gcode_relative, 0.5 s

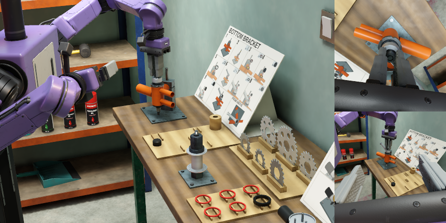R 363 -306 1214, 16 99 -7, 95 -13 29, 94. L 443 212 1037, 1 0 -100, -85 52 -1, 16. Camera 697 -1582 1645, -11 92 -38, 99 11 -4

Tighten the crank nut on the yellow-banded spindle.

T1 G91 G1 X0.0 Y-0.1 Z0.0
T2 G91 G1 X0.6 Y-0.2 Z-0.1 A-0.3 B0.2 C-38.0 S0.0
